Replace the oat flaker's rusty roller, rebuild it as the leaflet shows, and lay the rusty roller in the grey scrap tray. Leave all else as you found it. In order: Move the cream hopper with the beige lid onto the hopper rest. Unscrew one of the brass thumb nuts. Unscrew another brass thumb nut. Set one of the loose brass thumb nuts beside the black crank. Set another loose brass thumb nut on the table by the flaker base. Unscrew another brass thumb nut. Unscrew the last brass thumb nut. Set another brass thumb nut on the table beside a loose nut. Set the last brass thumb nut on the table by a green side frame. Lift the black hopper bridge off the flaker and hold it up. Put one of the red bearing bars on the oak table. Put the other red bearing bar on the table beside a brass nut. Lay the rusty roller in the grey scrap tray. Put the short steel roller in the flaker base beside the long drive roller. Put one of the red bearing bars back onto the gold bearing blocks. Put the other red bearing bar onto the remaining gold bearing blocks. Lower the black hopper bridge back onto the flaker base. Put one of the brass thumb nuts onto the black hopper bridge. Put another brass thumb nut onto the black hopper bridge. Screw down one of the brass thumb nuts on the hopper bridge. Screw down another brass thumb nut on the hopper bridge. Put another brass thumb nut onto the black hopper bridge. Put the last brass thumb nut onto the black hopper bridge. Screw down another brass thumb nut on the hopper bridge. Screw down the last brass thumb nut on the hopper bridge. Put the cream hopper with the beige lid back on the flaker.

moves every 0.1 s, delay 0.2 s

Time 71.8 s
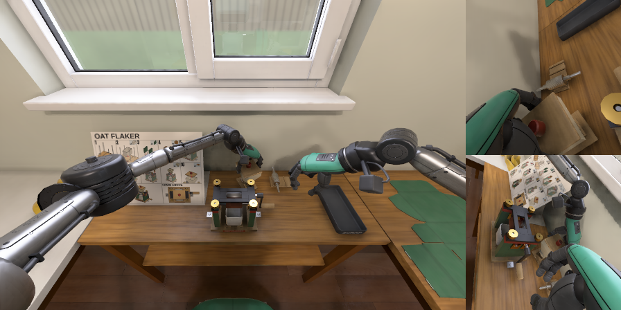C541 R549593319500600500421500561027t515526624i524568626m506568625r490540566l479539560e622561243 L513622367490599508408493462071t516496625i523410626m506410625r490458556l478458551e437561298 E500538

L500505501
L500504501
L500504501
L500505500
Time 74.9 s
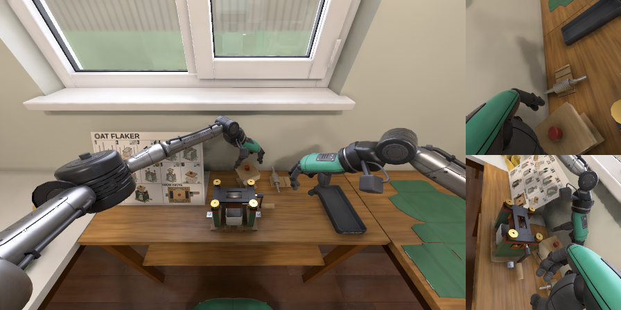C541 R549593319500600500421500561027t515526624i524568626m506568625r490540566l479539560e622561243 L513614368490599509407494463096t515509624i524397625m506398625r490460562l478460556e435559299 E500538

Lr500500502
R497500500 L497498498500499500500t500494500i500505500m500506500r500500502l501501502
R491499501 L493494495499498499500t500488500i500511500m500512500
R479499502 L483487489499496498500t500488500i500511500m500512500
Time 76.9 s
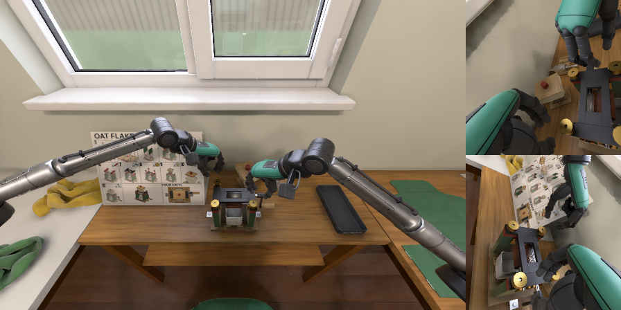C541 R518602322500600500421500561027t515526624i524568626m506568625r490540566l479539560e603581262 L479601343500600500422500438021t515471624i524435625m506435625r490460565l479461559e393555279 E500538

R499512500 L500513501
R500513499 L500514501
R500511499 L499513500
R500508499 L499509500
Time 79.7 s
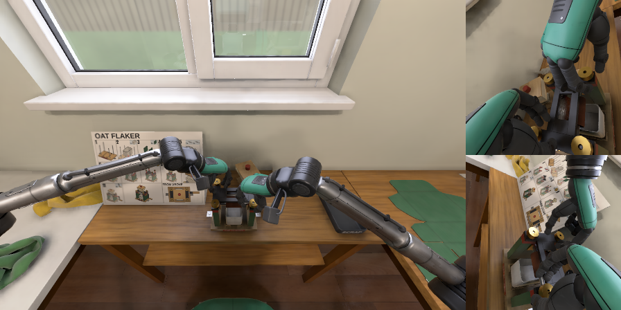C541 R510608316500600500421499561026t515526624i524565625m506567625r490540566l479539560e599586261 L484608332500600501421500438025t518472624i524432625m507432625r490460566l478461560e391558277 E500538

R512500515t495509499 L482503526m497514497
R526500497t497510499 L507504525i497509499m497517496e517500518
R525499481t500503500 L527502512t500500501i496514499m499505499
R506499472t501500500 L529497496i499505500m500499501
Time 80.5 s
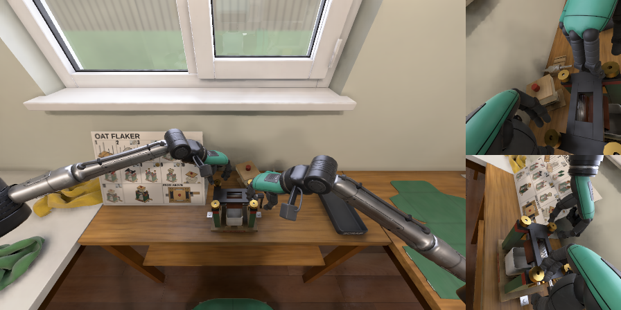C541 R518608315499600502421499562033t515527624i523580627m506569626r490540566l479539560e606582254 L486608340499600500422499438033t506482625i523434625m506433625r490460566l478461560e396558281 E500538

R484499527i500498499m500488497 L479498475t511484498
R495499528i500501500m500496499 L474500502t501497500
R504500524i500503501m500501500 L474501521t497502500
R505500524 L469502527
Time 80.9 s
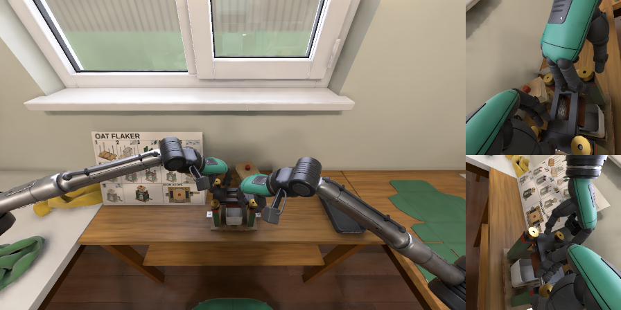C541 R510608316500600500421499561025t515526624i524565625m506567625r490540566l479539560e599586261 L484608332500600501422500438025t518472624i524432625m506432625r490460566l478461560e391558277 E500538

R512500515t495509499 L482503526m497514497
R526500496t498510499 L508503524i497510499m498516496
R525499480t500503500 L528502511i496515498m499504499
R506499472t501500500 L529498496i498505499m500499500e516502515
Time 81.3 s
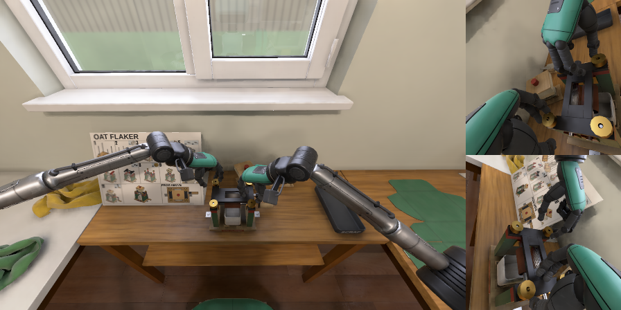C541 R513608323500600500421500561029t515524625i524568626m506568625r490540566l479539560e598584262 L477607339500600500421500439033t515474624i527421627m507430626r490460566l478461560e389556275 E500538

R490499470t501498500 L522498489i499500500e507499507
R484501464i501494499 L520499488t505496500i501498500
R482501479i500485498 L510498480t511491500
R477502505i499488498m501488498 L493498466t514485500
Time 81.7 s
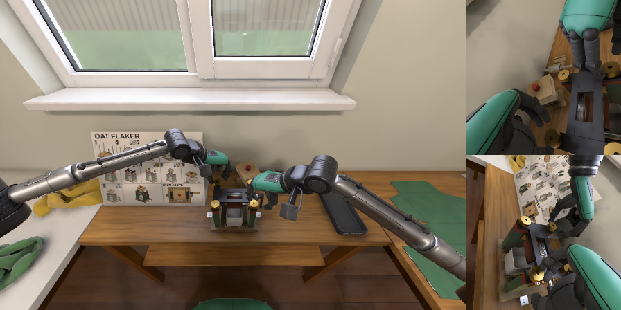C541 R518607315499600501421499562033t515527624i523580627m506569625r490540566l479539560e606582254 L486608340499600500422499438033t506482624i523434625m506433625r490460566l478461560e396557281 E500538

R484499527i500498499m501487497 L480498475t511484499
R496499528i500502500m500495499 L475500502t501497500
R504500523m501500500 L474500521t498502500
R505500523m500502501 L468501527
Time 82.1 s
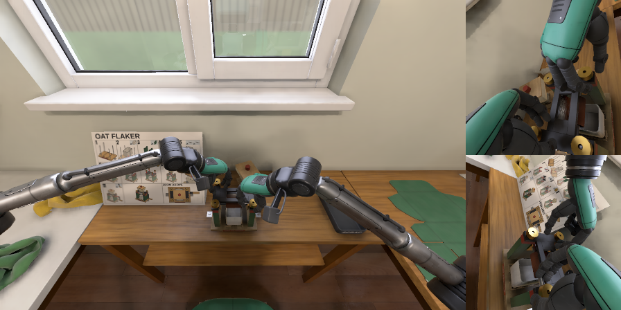C541 R510608317500600500421499561025t515526624i524564625m506567625r490540566l479539560e599586261 L484608332500600500422500438025t518472624i524433625m506432625r490460566l478461560e391557278 E500538

R511500515t494509499 L481503526t498502500m497513497
R526500497t496510498m500501500 L508503524i497509499m498516497
R525499481t499503500 L528502512i496515498m499504499
R506499472t501500500 L529498496i498506499m500500501
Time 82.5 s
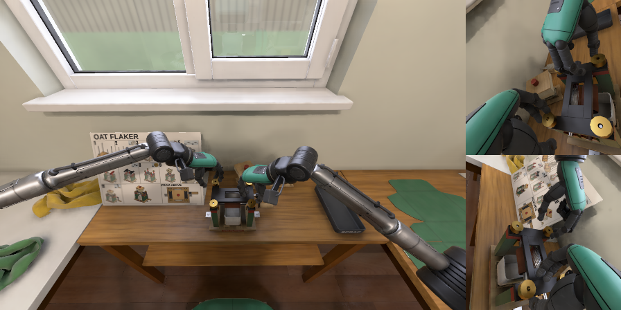C541 R513608323500600500421500561028t515524625i524567625m507567626r490540566l479539560e598584263 L476607339500600500421500439034t516474624i527421626m507430625r490460566l478461560e389556275 E500538

R490499469 L522498488i499500500m500498501e507500507
R483501464t501499500 L520499488
R482501478i501486499 L510499481t511491500m500499500
R477502505t500499500i499488498m501488497 L493497467t513484500
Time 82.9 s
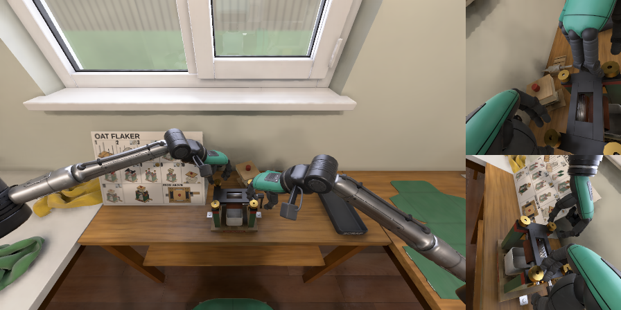C541 R518607315499600501421499562032t515527624i523580626m506569625r490540566l479539560e606582254 L486608340499600500422499438033t506482624i523434625m506433625r490460566l478461560e396558281 E500538

R484500527i500498500m500488497 L479498475t510484499
R496499528i500501500m500495499 L474500502t501496499
R504500523m500500501 L474501521t498502500
R505500523t496505499m500502501 L469501527t497504500
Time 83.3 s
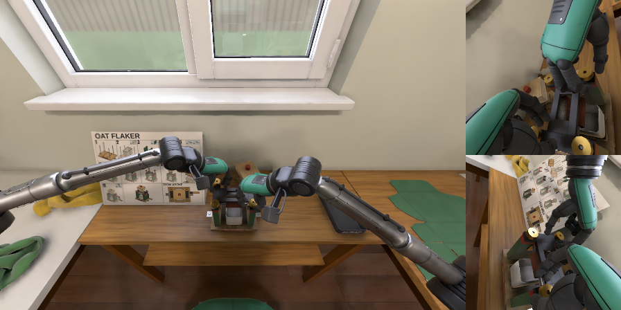C541 R510607316500600500421499561026t515526624i524565625m506567625r490540566l479539560e599586261 L484607332500600501422500438024t518472624i523433625m506432625r490460566l478461560e391557278 E500538

R509500517t495509499i500501500 L479503524m497514497
R519499502t497510499 L501504519m498516496
R518499486t500502500 L521502507i497516498m499504499e518503518
R503499474 L526498494i499510498m500499500e513501513
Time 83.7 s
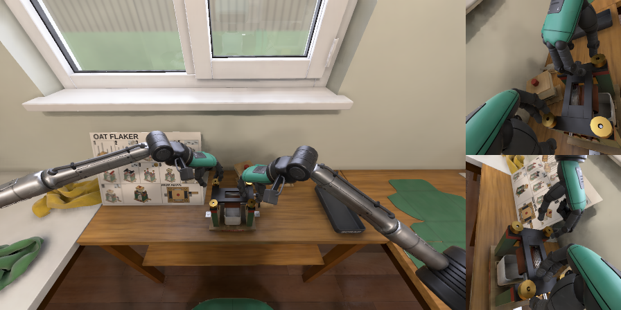C541 R513608324499600500421500561028t515524624i524567625m506567625r490540566l479539560e597585263 L476607339500600500421500439034t516474624i526420626m507430626r490460566l478461560e388556275 E500538

R492500468t501498500 L524498490i500502500
R491500465 L522500493i500498501
R491501477i500494499 L515499490i501496501
R488501503m501488497 L499499480t502491499
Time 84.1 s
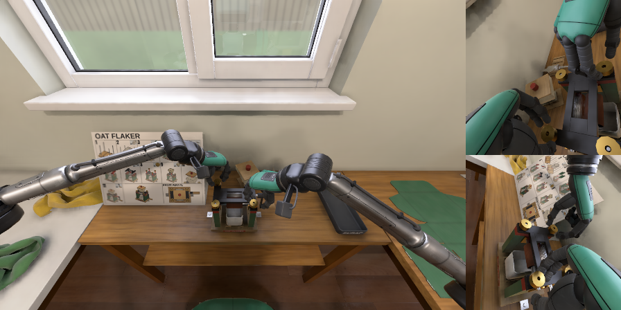C541 R516607316499600501421499561030t514527624i524573626m506570626r490540566l479539560e604583257 L486608339499600500422499438029t513478625i523436624m506433625r490460566l478461560e395557281 E500538

R491500523m500489497 L485499484
R499500526m500493497 L477500504t500498500
R503500524m500498499 L472500518t499501500
R501499524m500502501 L467501520
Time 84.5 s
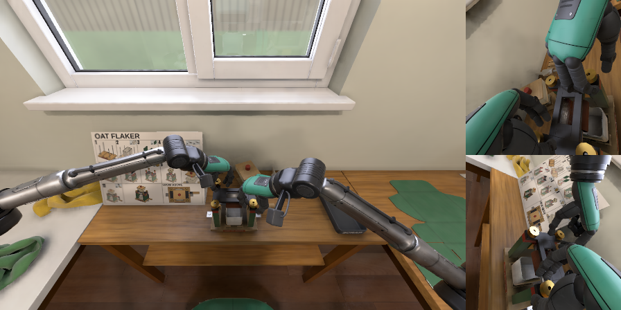C541 R512607315500600500421499561027t515526624i524567625m507567625r490540566l479539560e601585259 L486607333500600500422500438026t516473624i524432625m506432625r490460566l478461560e393557279 E500538

R504499517 L476502517m499507499
R513499504t500505499 L495502518i497511498m499505499
R516499496t500502500 L509500513i497513498m500501500
R511499495 L510499506i499504499
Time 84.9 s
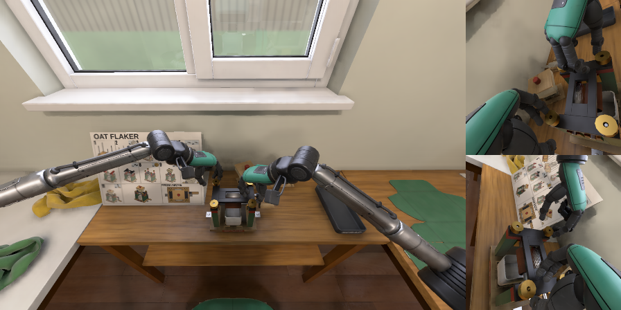C541 R514608323500600500421500561027t515525624i524567625m507567625r490540566l479539560e600584261 L476607341500600500422500438030t515474624i525426626m506432625r490460566l478461560e391556276 E500538

Li500500501m500499500
hold
Rt500499500
hold
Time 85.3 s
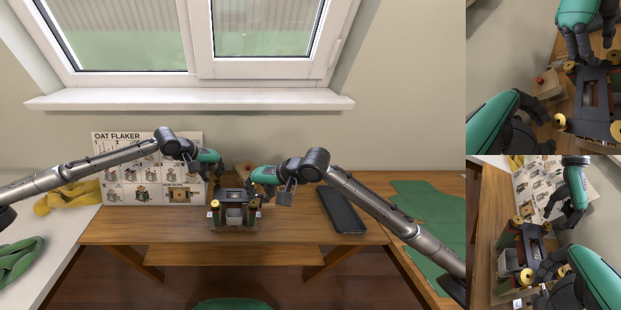C541 R518607322500600500421500561026t515526624i524567625m507567625r490540566l479539560e603583260 L479607343500600500422500438026t515474624i523433625m506433625r490460566l478461560e393557279 E500538

hold
R503500499 L506500496
R505500496 L511500492e502498503
R501500483 L515500489
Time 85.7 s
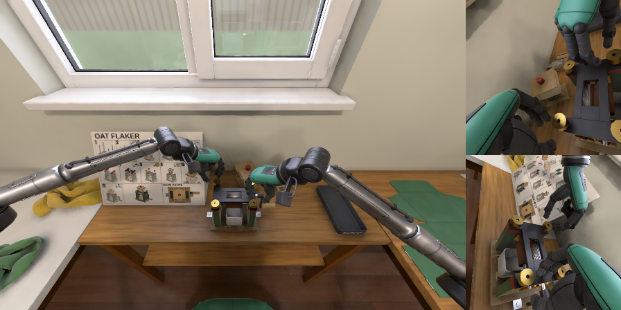C541 R518607322500600500421500561027t515526624i524567625m507567625r490540566l479539560e603583259 L479607343500600500422500438027t515474624i523433626m506432625r490460566l478461560e393557279 E500538

R494500471 L517499488
R489500466 L520500490
R487502467 L520499491
R481502490i499488498 L509498483t504492500
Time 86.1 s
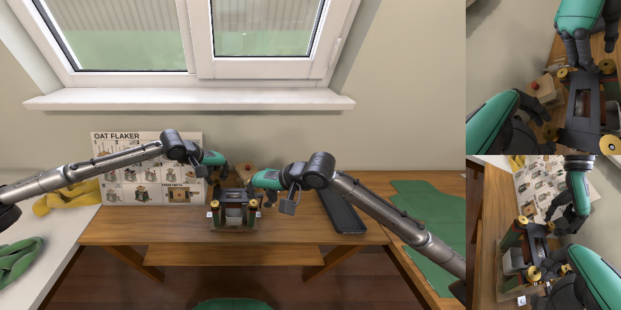C541 R518607317500600501421499561031t515525624i523576626m507567625r490540566l479539560e605582256 L484608339500600500422500438030t513477624i523433626m506432625r490460566l478461560e394557280 E500538

R480502520i499497500m500486497 L493498477t504488499
R489500531m500491498 L480500493t502494500
R500500526i500502501m500499500 L474501514t500499500
R506500523t497504499 L470501521t499502500
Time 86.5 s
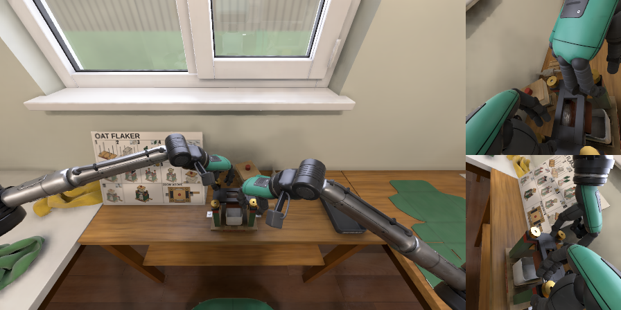C541 R511607315500600501421499561027t515525624i524566625m507568625r490540566l479539560e600586260 L487607334500600500422500438027t515474624i523433626m506432625r490460566l478461560e394557280 E500538

R507500521t493510499m500503501 L470501518
R515500508t496514498 L489502515i498507498m500508498
R523499493t499506499 L514502509i497514498m500502500
R512499479t501500500 L526500498i499510497e515502515
